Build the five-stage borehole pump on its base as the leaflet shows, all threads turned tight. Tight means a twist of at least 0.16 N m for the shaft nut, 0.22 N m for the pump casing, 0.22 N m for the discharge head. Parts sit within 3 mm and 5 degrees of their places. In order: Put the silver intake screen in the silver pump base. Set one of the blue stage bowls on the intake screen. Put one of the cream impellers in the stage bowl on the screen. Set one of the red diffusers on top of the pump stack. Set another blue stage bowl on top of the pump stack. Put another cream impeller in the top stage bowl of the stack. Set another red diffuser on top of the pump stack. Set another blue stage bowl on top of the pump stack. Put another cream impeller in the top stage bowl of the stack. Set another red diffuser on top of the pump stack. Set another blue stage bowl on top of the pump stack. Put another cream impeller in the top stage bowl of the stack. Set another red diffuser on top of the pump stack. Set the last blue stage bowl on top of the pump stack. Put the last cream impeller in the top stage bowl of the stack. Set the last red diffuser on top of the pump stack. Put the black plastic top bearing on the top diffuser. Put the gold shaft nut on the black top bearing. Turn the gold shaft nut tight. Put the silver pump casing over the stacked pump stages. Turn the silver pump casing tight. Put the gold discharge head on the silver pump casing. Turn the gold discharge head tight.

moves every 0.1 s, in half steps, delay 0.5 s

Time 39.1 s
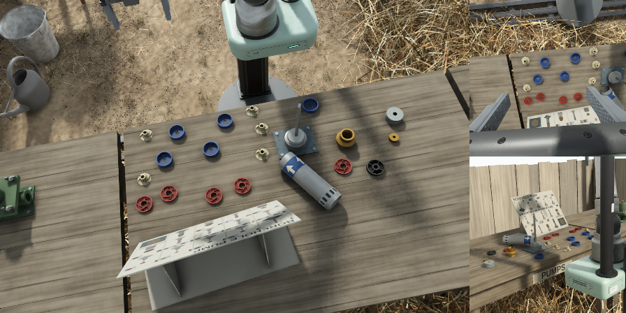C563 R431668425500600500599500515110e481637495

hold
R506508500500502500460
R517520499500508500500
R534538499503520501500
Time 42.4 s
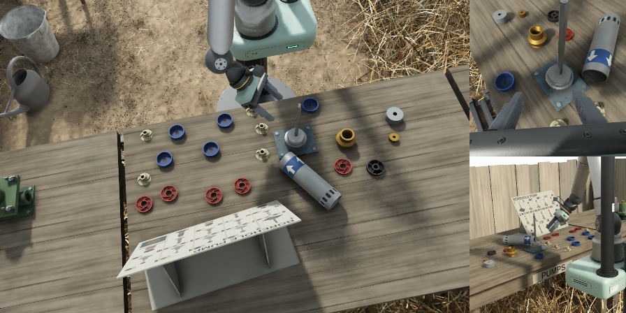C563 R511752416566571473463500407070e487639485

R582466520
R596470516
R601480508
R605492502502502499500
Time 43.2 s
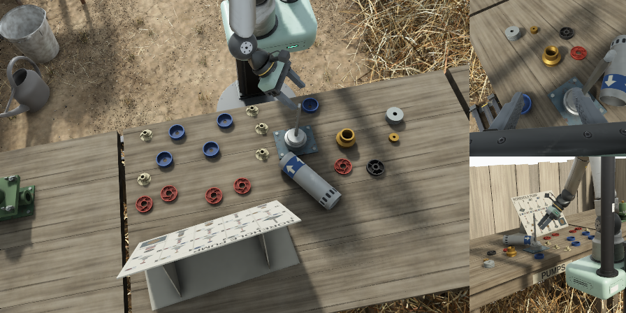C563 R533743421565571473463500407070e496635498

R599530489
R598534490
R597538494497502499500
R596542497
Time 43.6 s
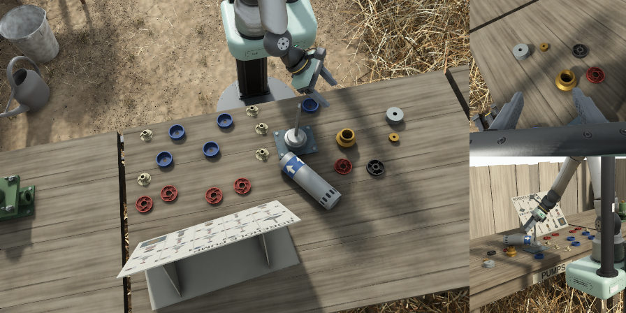C563 R556745419565571474462501407070e500636491

R593544504
R590548508500500500500
R581548512
R566546512
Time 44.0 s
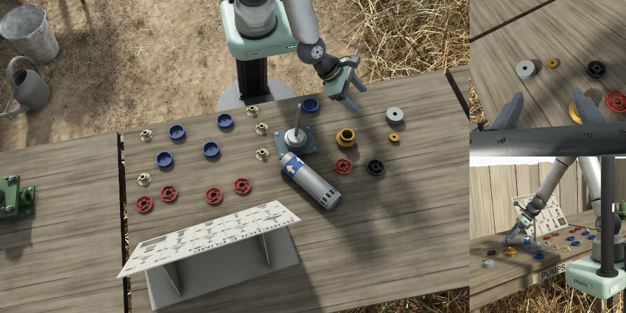C563 R578752417565571473462501408070e507642479

R541536509
R519526505
R507512501
R503504501
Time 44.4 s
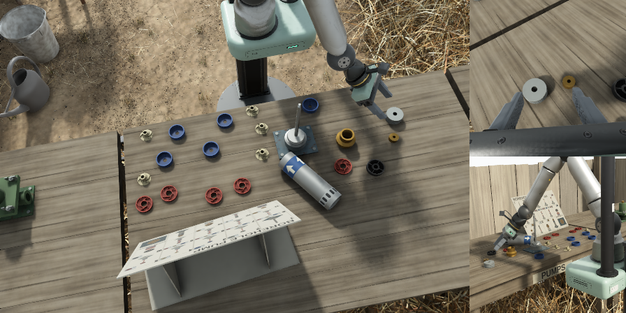C563 R598762418565571473461500408070e521649470

hold
hold
R500518500500502500500
R499536503
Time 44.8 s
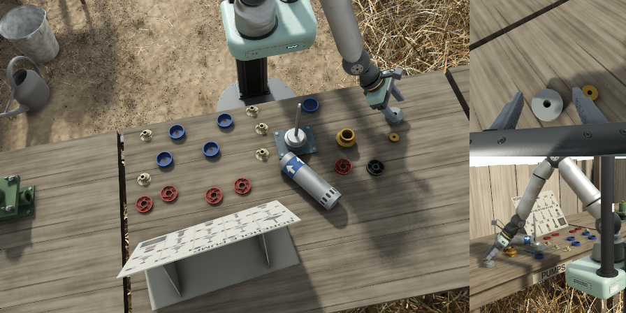C563 R606770420565571473461500408070e529653469

R502538504
R498528501
R500514500
R500504500
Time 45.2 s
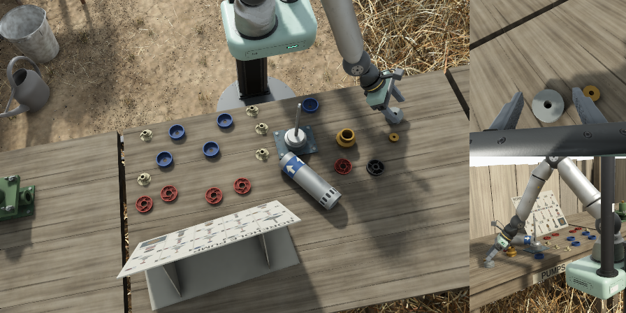C563 R606771420565571472461500408070e530654468

hold
hold
hold
hold
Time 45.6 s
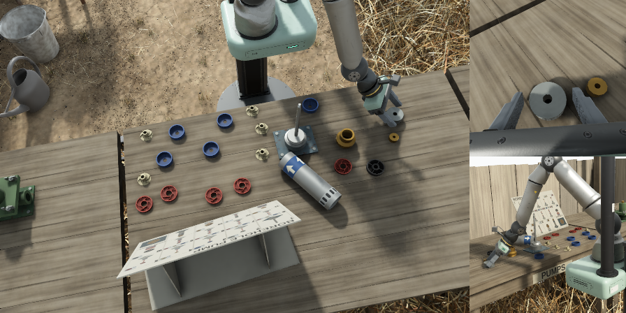C563 R606777420565571472460500408070e535657467

R503500501
hold
hold
hold
R500500500500500500464
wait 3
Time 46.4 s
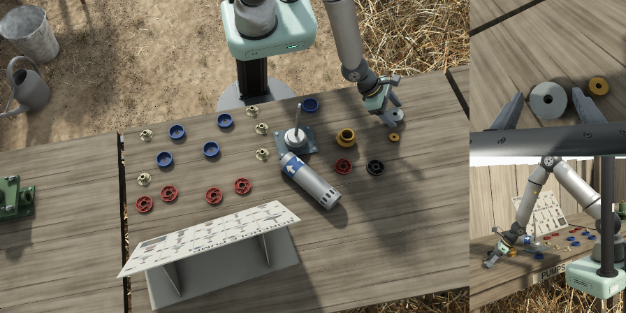C563 R606777420565571472460500408070e535657467

R500494500
R497482499
R486466497
R468448492
R447438487
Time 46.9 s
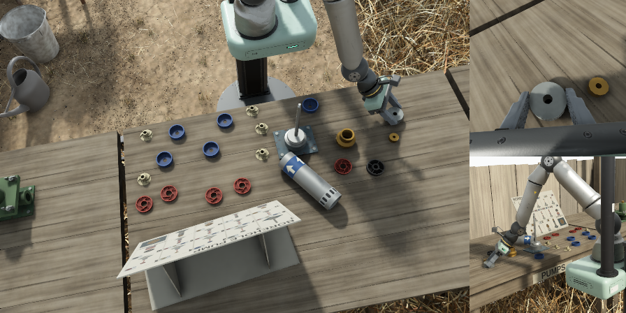C563 R606777420565571472460500408051e535657467

R430438482e407462511
R420438479500498500500e404466514
R417440478e416468527
R423436482e438468543
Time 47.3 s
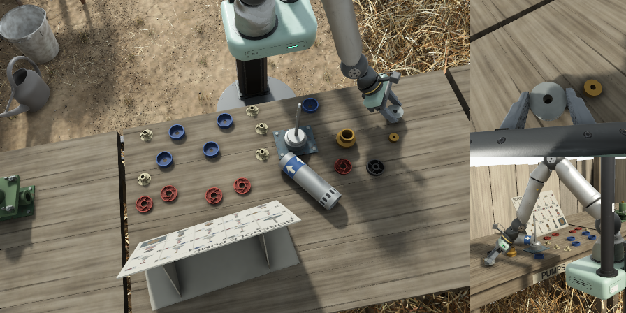C563 R603770419565571472460500408051e528653469

R430428482500498500500e459466558
R435422484
R437420485503498501500
R433424485
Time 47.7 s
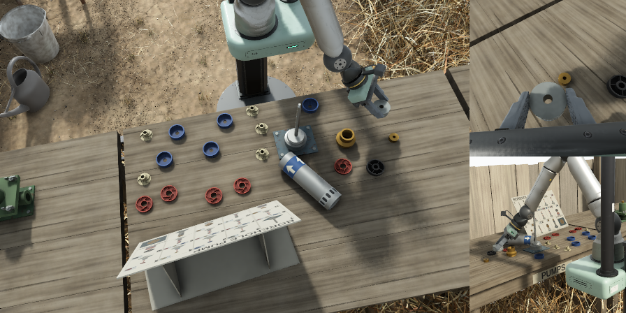C563 R586756415565571472461500408051e509645473

R425432482500498500500
R418442480
R411454479
R406464478
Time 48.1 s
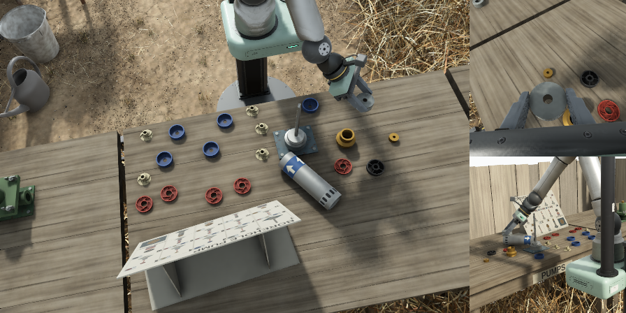C563 R572740412565571473462500408051e503638487

R404470477
R407478480
R414484482500498500500
R433494485
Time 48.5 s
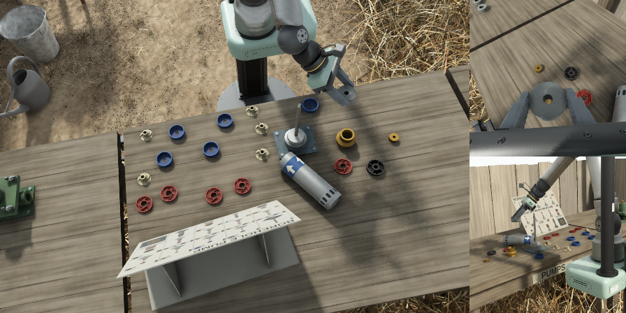C563 R553727408566571474463500407051e499635497

R456500488
R478504494
hold
hold
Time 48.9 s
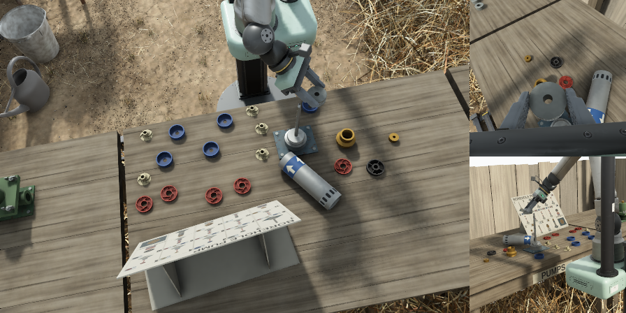C563 R533721404566571474463500407051e495635497

hold
R500510500
R500520500
R500524500
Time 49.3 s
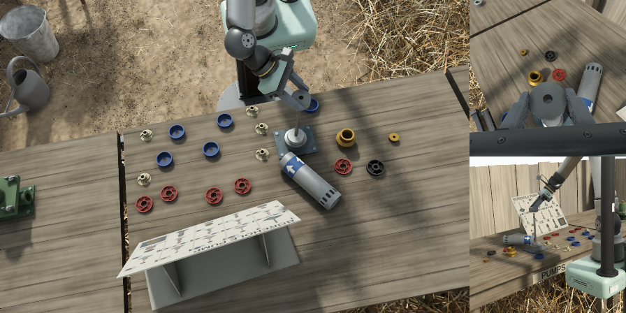C563 R527722402566571474464500407051e494635495

R501526502
R501530502
R500536500
R500550500
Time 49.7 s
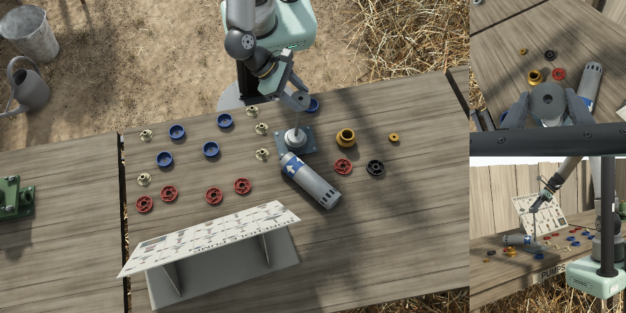C563 R527724402566571474464500407051e494635494

R500568500
R500582500
R500590500
R500590500
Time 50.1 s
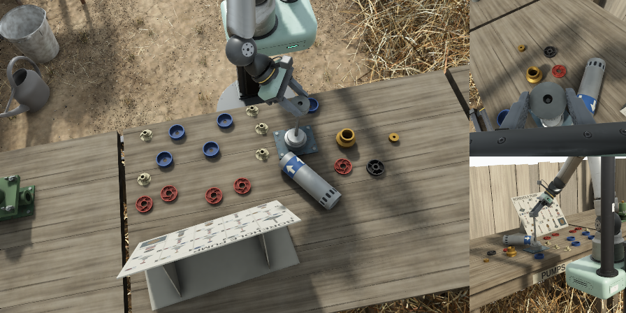C563 R527731402566571474464500407051e493637491

R500584500
R498568501
R498552501
R500534500
